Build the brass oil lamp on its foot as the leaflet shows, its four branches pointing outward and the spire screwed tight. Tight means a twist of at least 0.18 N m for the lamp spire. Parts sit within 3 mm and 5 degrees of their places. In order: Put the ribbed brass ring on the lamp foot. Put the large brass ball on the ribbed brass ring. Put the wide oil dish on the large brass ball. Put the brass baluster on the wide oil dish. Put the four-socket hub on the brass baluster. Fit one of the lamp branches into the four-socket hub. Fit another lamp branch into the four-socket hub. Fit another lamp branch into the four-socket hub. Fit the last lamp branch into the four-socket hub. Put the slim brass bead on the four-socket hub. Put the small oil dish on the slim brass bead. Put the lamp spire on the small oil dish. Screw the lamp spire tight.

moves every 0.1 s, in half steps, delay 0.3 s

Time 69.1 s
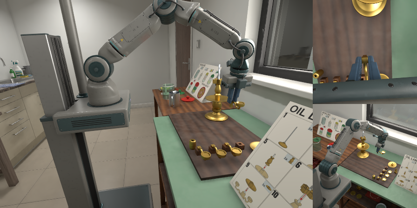C520 R585559427498598519599499512013e513459442

R504440616498500500500
R502454606
R502466589
R502484558
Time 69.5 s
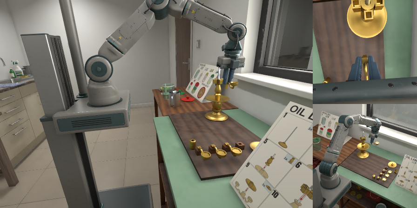C520 R586542448499598518599499512013e506453453

R500500531
R499506512
hold
hold
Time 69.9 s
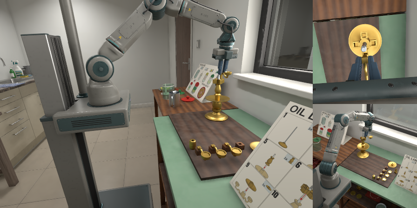C520 R587535467499598517599499512013e504453460

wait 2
R500500498
R500504498
R500508498
R500510498
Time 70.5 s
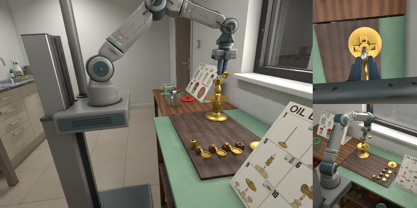C520 R587536468499598518599499512013e504453461

R500510500
R500510500
R500510500
R498510500
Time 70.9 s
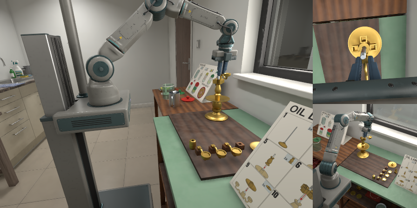C520 R587537468499598518599499512013e504453461

R498510500
R500510500
R500510500
R500510500500500500513
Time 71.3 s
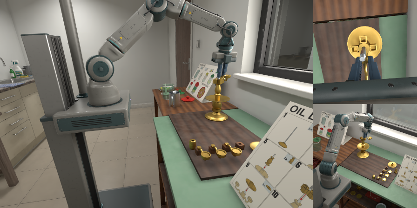C520 R587539468499598518599499512013e505454461

R500506500
hold
hold
hold
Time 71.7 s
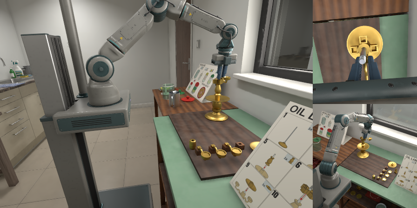C520 R587542468499598518599499512015e505455461

hold
R499484496
R498470491
R486462480
R469468466
R447476441
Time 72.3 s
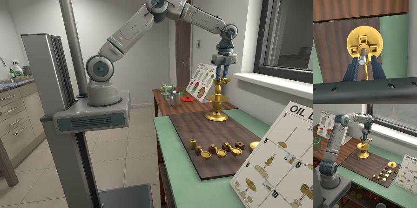C520 R587542468498598518599499512026e505455461

R430486418
R427508403
R433532399
R445556400
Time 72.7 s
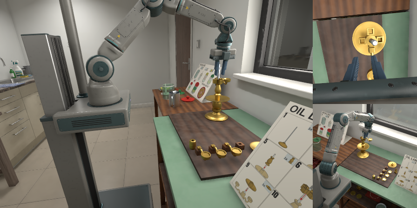C520 R581535461499598518599499512026e500448458

R451568401501500502503
R456576404
R458580405502500500500
R458582405e533522459
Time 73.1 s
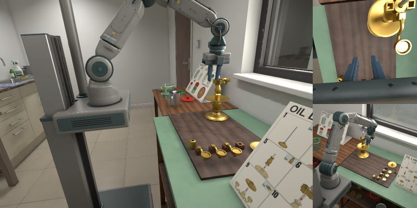C520 R568540441499598518599499512026e494441450

R458580405502500500500e536526455
R455578406
R454576404502500500503
R452574403
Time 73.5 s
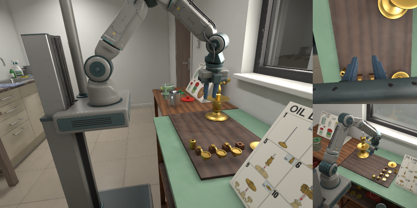C520 R558557422498598520599499512029e499443441

R452574405502500500500
R455568415
R461560426
R471544450
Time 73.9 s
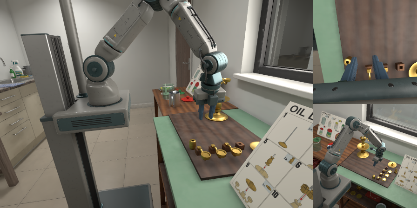C520 R549573403498598521599499512032e505450429

R484532473
R494516490
hold
hold
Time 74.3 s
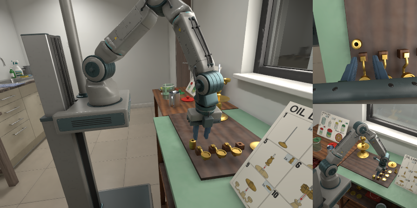C520 R541585388498598522599499512032e509457416

hold
R500524500
R500546500
R500544500
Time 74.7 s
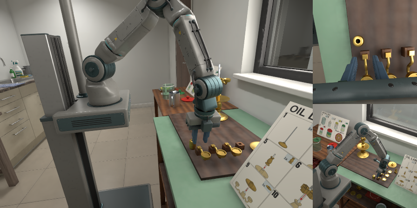C520 R540587386498598521599499512032e510458415

R500522500
R500506502
hold
hold
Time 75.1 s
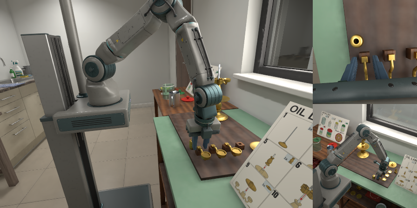C520 R540594386498598521599500512032e513463413

R500500500500500500468
hold
hold
hold
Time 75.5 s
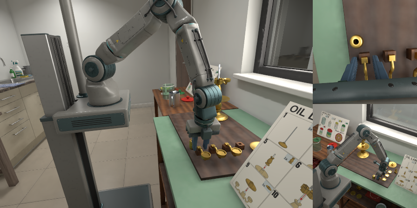C520 R540595387498598521599499512032e513463412

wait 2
R500480498
R500460500500498500500
R501452511500494500500
R501458529500486500500
R504454559500470500500
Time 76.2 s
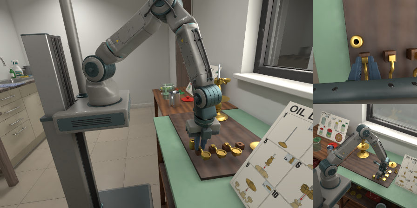C520 R540594387498598522599500512013e513463412

R505444586498454500500
R505438602498438500500
R506440607498428500500
R506446600500422500500
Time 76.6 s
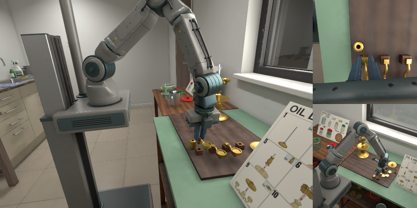C520 R540585392496598521597499523013e509456418

R507450595500422500500
R507452586500422500500
R510454583500422500500
R511456579500424500500
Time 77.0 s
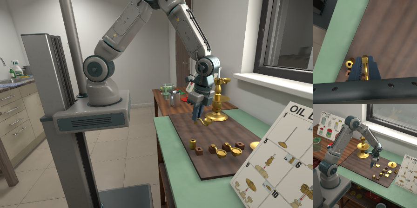C520 R542573413487598516576499565013e502447432

R511460579500424498500
R512460577500422498500
R514460576500422498500e476488537
R516460576500424498500
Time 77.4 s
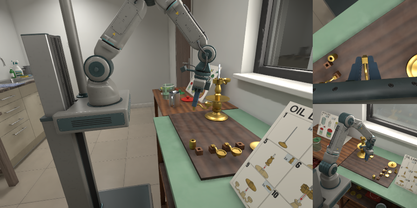C520 R544563430481598506530500595013e497442442

R517462579500424498500
R522462578500422498500
R526462579500422498500
R533462581500424500500
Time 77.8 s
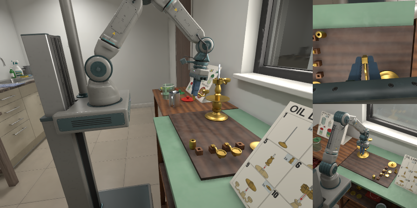C520 R547555446482598496476500597013e492439449

R539462582500424500500
R550462581502424499500
R563462578502422499500
R585462565502426499500
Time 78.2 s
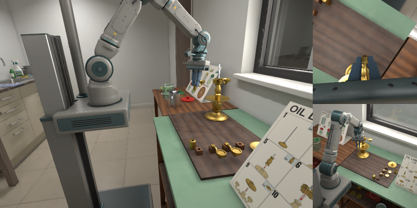C520 R552547462487598486429501570013e490439454

R604464547502430500500
R606470520502442500500
R597476502502454499500
R565490494502472499500
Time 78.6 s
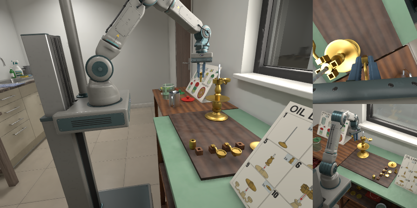C520 R565539478496598482403501523013e495443458

R536500495500486498500
R513506497
R504500499
hold
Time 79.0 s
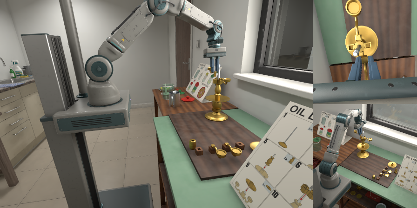C520 R584535479502599483401500490013e505453457

hold
R500500500
R500502500
R500506498502502500500
R500510498
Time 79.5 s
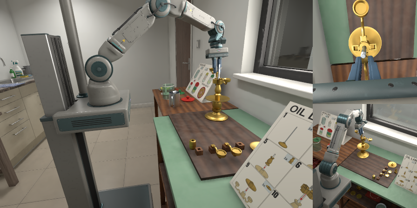C520 R586535479503598483401501488013e506454457

R500512500
R498512501
R498512500
R500510500
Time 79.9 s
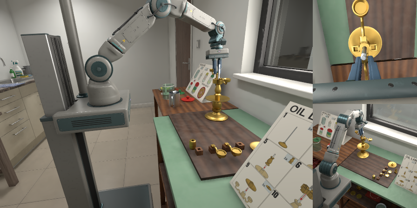C520 R586537479503599483401501489013e506454457

R500510500
R500510500
R500510500
R500510500
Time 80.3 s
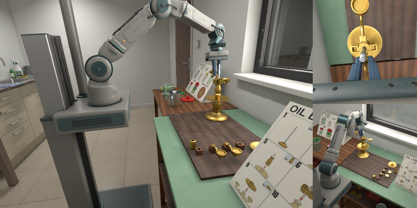C520 R586539479502599483401501489013e507455457

R500512500500500500513
R500510500
hold
hold
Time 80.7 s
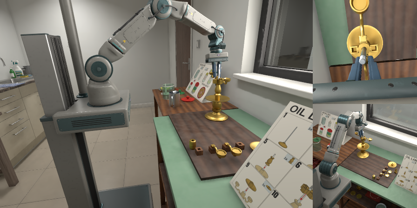C520 R586542479503599483401501489016e507456458

hold
R499472504
R498440508
R499404506502498500500
R499392496506500501500
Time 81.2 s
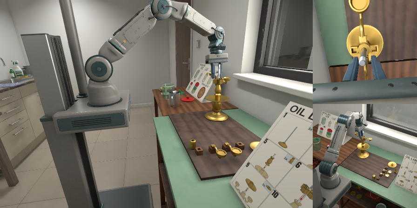C520 R586543479503599483401501489026e508456458

R502406474508500502500
R502436453506500501500
R501474424508500502500
R496506402510500502503
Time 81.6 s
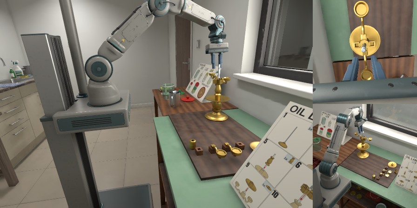C520 R586526480502599485401501488026e504452456

R488536386512500501500
R479556386514500501500
R474570390514500501500
R473578394514500501500
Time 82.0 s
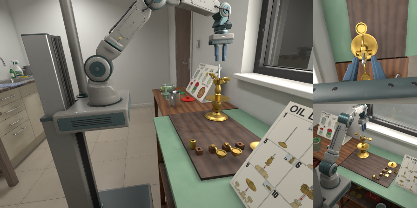C520 R585519466501600491401500488030e501447447

R472584396516500502500
R474586399516500502503
R476586399514500503500
R477588402514500503500e520528437
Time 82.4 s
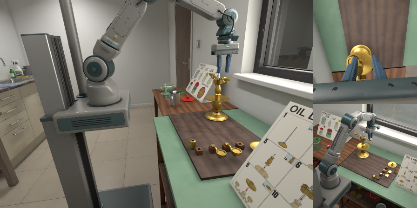C520 R580532443501600500401501488029e498443434

R479590402514500501500
R481592402512500501500
R481592402512500501500
R483592405510500500500
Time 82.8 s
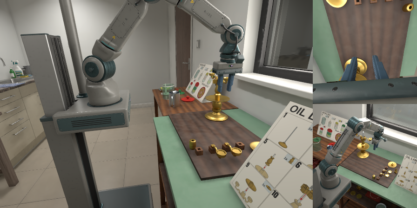C520 R575550423499599511401500488032e501447420

R484594409508500500500
R486592418
R490580442
R494560466500500500500
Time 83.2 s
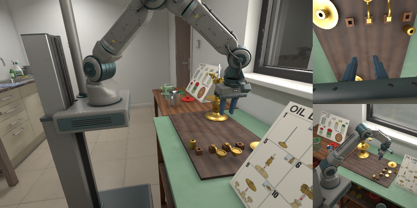C520 R571567406498598519401500488032e505457404

R497532487
hold
hold
hold
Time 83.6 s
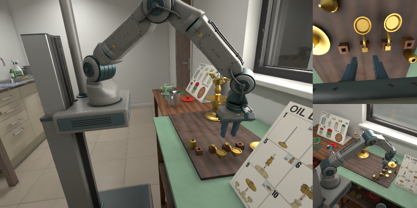C520 R569584391498598522401501488032e508468394

hold
hold
R500524500
R500546500
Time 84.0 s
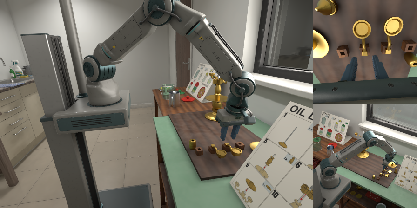C520 R568587390498598522401501488032e508469394

R500544500
R502522500
R500506500
hold
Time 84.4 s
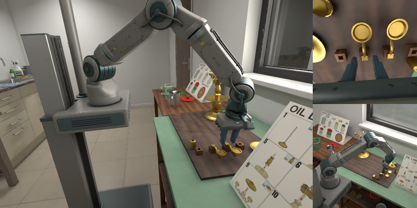C520 R569593390498598522401500488032e510472393

hold
R500500500500500500468
hold
hold
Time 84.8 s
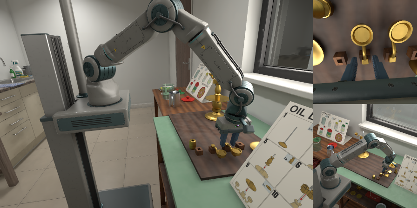C520 R569594390498598522401501488032e511474392

hold
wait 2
R500480500
R500462500
R502454509500504500500
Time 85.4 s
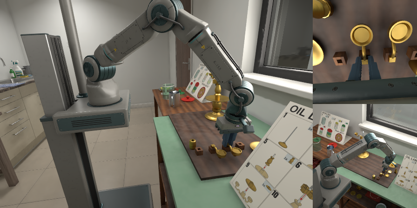C520 R569594390498598522401501488013e511474392

R504460524498508500500
R510456550498518500500
R514444574498530500500
R517434595498542500500e491440576
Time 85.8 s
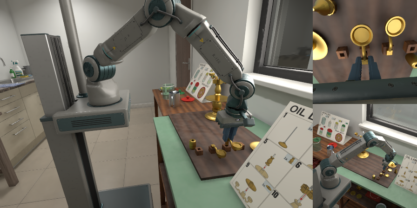C520 R569588391498598522401501489013e509470393

R517430603498552501500e486438587
R516428607498560501500e481438592
R515426605500564500500e474442595
R512422602498568500500e467444597
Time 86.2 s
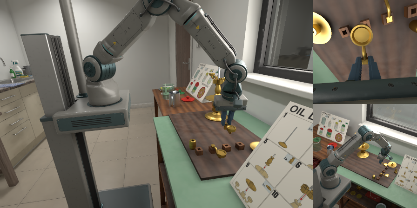C520 R572577407504598520401501513013e508460404

R506420598498570501500e461448597
R501416593498570501500e453450596
R497414588500570502500
R498416588500566502500
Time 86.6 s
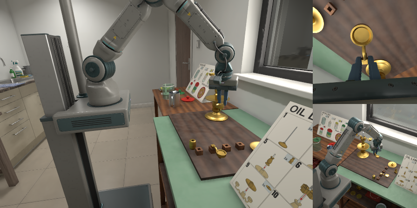C520 R575563425511598517414501550013e503448423

R501426593500562502500
R512440602500558502500
R518452608500552502500
R522468600500540502500
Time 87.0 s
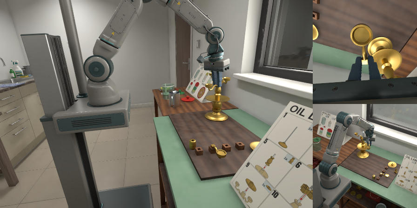C520 R575544446517598509452500587013e493439441

R522482586500530502500
R515496555500518500500
R509506531500508500500
hold
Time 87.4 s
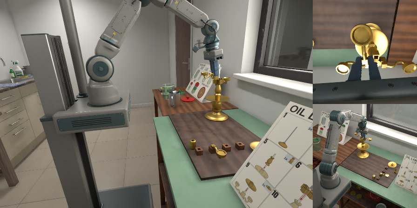C520 R579536467518598503482500598013e490439456

hold
hold
hold
R500500500
